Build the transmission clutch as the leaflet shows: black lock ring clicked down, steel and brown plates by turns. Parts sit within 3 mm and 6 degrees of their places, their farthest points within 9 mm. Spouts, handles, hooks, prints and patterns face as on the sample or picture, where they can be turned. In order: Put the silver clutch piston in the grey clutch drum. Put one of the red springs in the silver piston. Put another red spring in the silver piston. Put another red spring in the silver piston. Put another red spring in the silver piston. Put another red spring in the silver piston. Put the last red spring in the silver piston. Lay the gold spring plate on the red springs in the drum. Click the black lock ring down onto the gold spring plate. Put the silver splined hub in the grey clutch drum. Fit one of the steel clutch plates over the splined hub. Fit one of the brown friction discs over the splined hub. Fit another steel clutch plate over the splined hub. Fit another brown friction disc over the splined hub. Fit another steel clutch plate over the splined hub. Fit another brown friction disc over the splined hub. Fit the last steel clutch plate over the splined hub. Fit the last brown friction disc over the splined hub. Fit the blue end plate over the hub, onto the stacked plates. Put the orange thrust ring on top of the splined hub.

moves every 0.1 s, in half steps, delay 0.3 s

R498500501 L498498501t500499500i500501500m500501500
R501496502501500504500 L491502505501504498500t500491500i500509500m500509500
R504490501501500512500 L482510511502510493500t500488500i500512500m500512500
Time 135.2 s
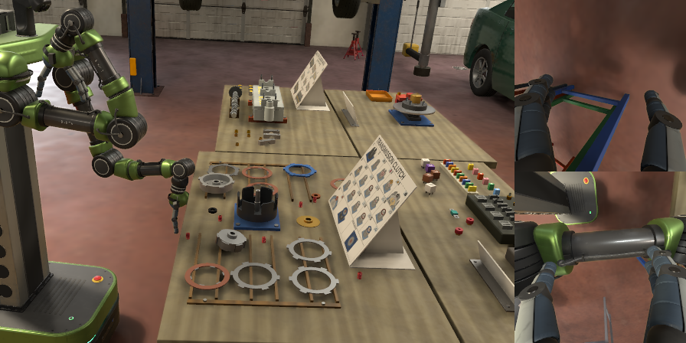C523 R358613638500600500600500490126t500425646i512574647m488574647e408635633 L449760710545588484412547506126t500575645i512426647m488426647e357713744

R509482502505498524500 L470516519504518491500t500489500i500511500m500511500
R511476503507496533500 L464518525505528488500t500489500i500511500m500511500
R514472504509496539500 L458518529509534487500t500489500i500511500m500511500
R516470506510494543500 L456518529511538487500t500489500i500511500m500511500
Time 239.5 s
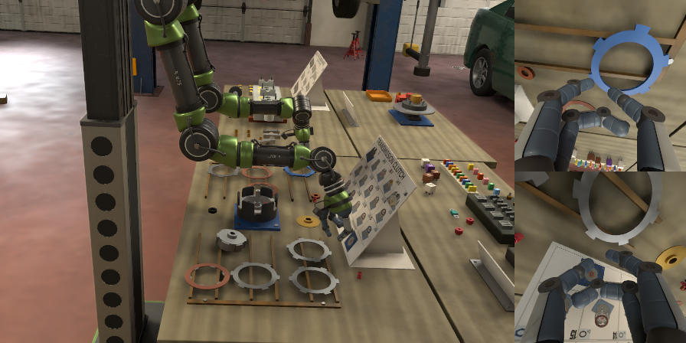C523 R571691581508598519437490577000t500483646i512516647m488479597e469624586 L559690723518598492498509600000t500519646i512483647m488522597e463624699

R558508411
R548506436
R535502457
R521500477
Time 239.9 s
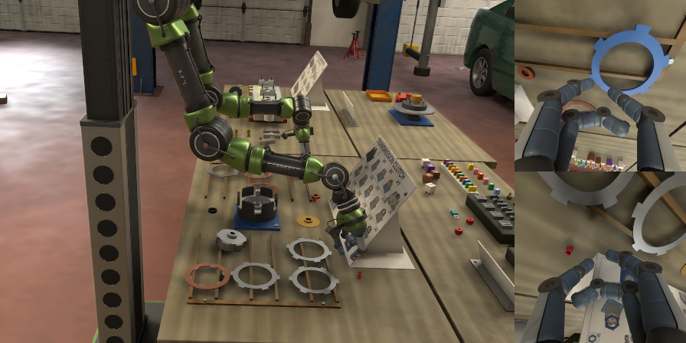C523 R579694562508598520437490577000t500483646i512516647m488479597e478620580 L559690723518598492498509600000t500519646i512483647m488522597e463624699

R507498490499500498500
hold
hold
hold
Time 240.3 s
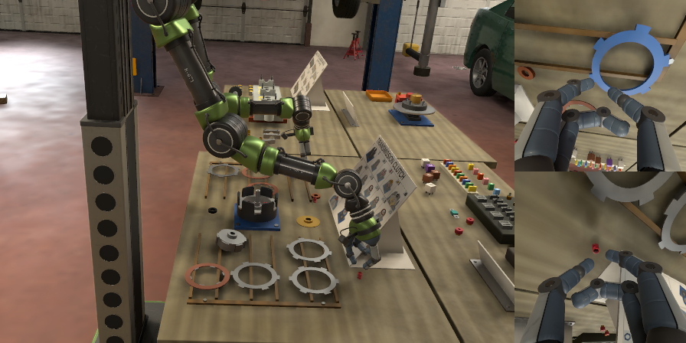C523 R585695554508598519437490577000t500483646i512516647m488479597e488616576 L559690723518598492498509600000t500519646i512483647m488522597e463624699

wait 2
R501512502
R503526503
R503534503
R503532503
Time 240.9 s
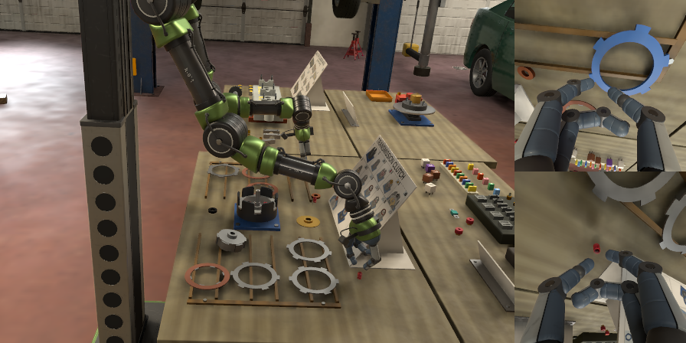C523 R585695554509598519437491577000t500483646i512516647m488479597e488616576 L559690723518598492498509600000t500519646i512483647m488522597e463624699

R499526502
R498518501
R498510501
hold
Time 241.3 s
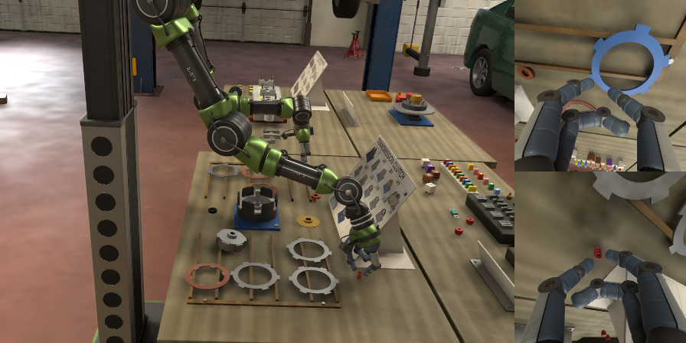C523 R586701555508598519437490577000t500483646i512516647m488479597e490614575 L559690723518598492498509600000t500519646i512483647m488522597e463624699

hold
hold
hold
Rt500507499i500492499
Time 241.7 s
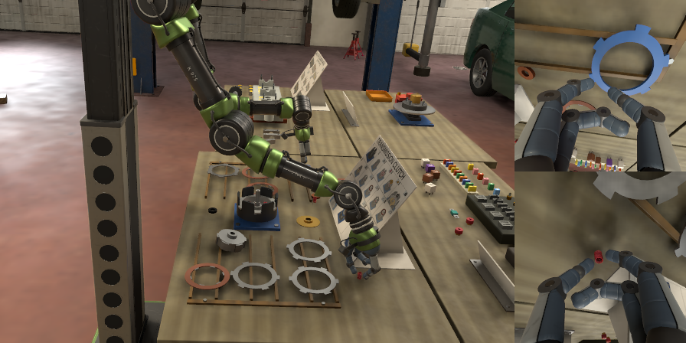C523 R586703555509598519437491577000t500483646i512516647m488479597e492614575 L559690723518598492498509600000t500519646i512483647m488522597e463624699

hold
Ri500493500
Rt500503500i500496500
Rt500504499i500493499
Rt500505499i500491498
Rt500506498i500489497
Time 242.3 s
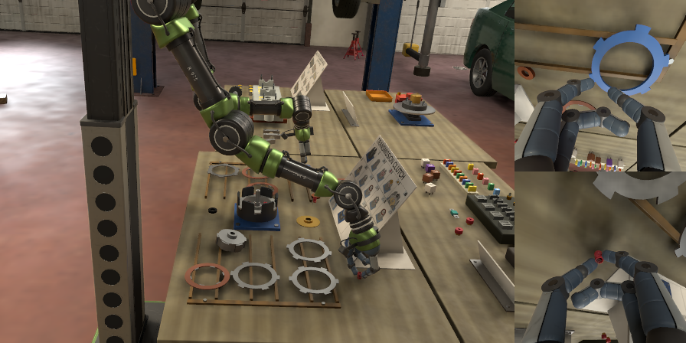C523 R586703555509598519437491577000t500488646i512511647m488479597e492614575 L559690723518598492498509600000t500519646i512483647m488522597e463624699

Rt500507498i500487496
Rt500508497i500486494
Rt500509497i500485493
hold
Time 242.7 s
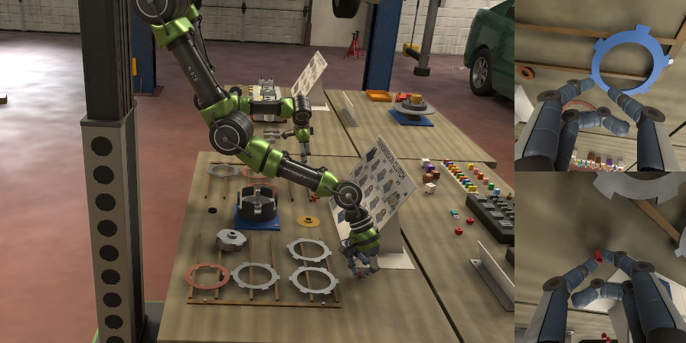C523 R586703555509598519437491577000t500488646i512510648m488479597e492614575 L559690723518598492498509600000t500519646i512483647m488522597e463624699

hold
R498482499
R495464504500498500500
R482450518500496500500
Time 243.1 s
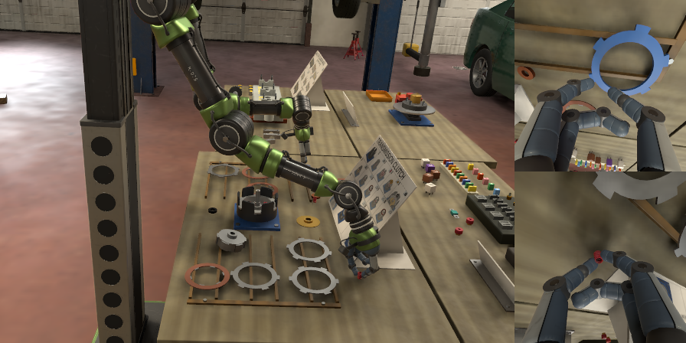C523 R586703555509598519437491577000t500488646i512509648m488479597e492614575 L559690723518598492498509600000t500519646i512483647m488522597e463624699

R465444539500492500500
R444448566500486500500
R429450585500482500500
R420454598500480500500
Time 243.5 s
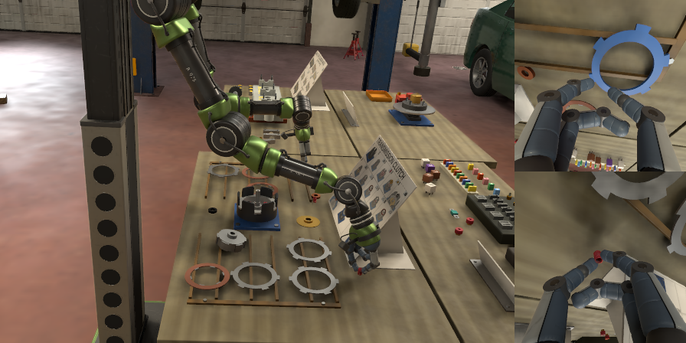C523 R585698555509598519436491576000t500488646i512509648m488479597e489615576 L559690723518598492498509600000t500519646i512483647m488522597e463624699

R415456602500480500500
R415460603500480500500
R415460603500480500500
R415460602502480501500
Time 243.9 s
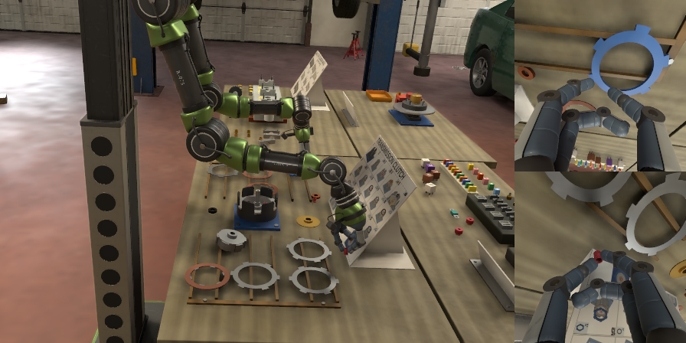C523 R575689568507598519429491570000t500488646i512509648m488479597e473622582 L559690723518598492498509600000t500519646i512483647m488522597e463624699

R415460602502482501500
R415460602502482501500
R415460603501480502500
R415460603501480502500
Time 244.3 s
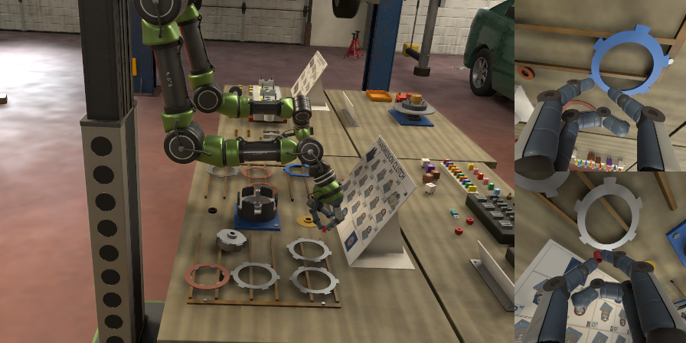C523 R560682586505598519421492561000t500488646i512509648m488479597e457626586 L559690723518598492498509600000t500519646i512483647m488522597e463624699

R415462603502480499500
R415462602502480499500
R415460602502480501500
R415460602502480501500
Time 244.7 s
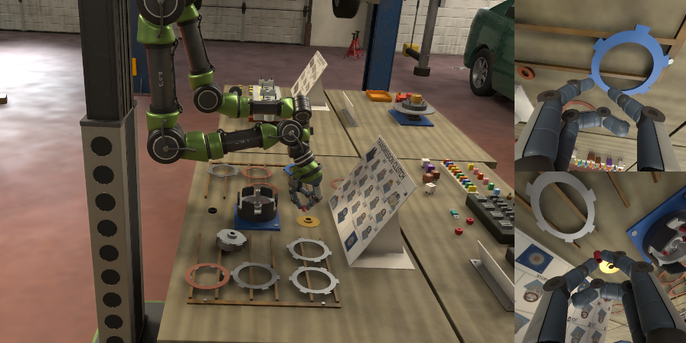C523 R544675606502598520414491551000t500488646i512509648m488479597e443627585 L559690723518598492498509600000t500519646i512483647m488522597e463624699

R415462603502480501500
R415470603501480502500
R415482603501480502500
R428518589501482502500
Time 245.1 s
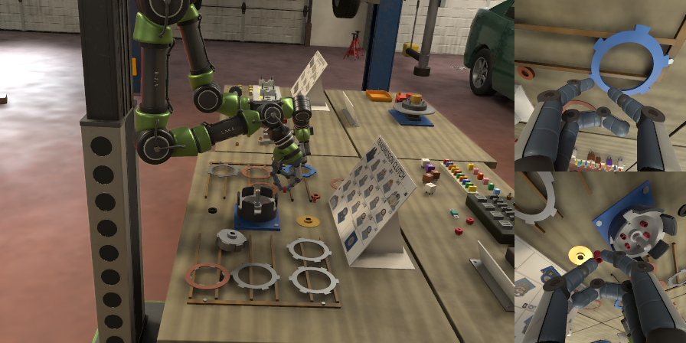C523 R531669621500598520410491542000t500488646i512509648m488479597e437626583 L559690723518598492498509600000t500519646i512483647m488522597e463624699

R443558570502482501500
R464588542502484501500
R483596520502486499500
R493580504502490499500
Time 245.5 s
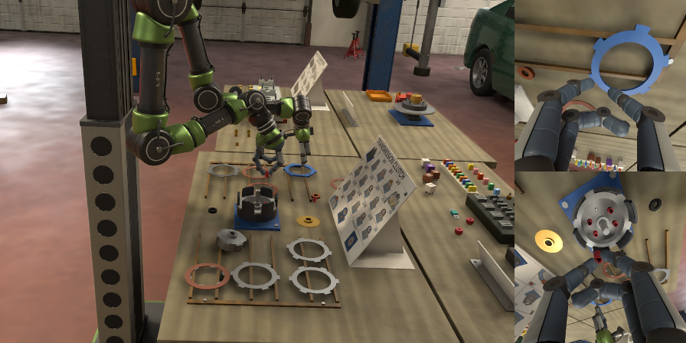C523 R517666638498598520405491531000t500488646i512509648m488479597e437626579 L559690723518598492498509600000t500519646i512483647m488522597e463624699

R498558501
R498534499
R498516501500500500500
hold
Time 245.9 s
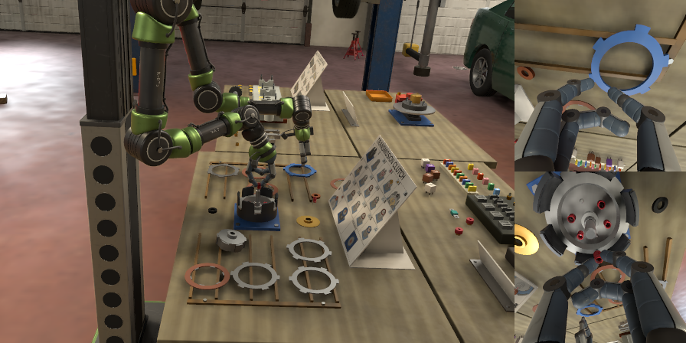C523 R513681644495598520403491523000t500488646i512509648m488479597e436626577 L559690723518598492498509600000t500519646i512483647m488522597e463624699

hold
hold
hold
hold
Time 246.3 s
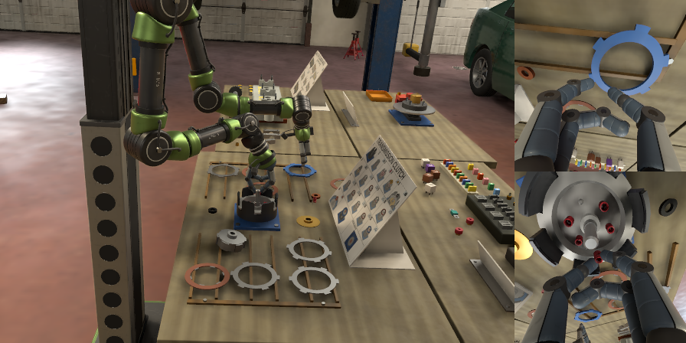C523 R513685644495598520403491522000t500488646i512509648m488479597e436626577 L559690723518598492498509600000t500519646i512483647m488522597e463624699

R494502493
R491504490
R491504490
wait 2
R498500499
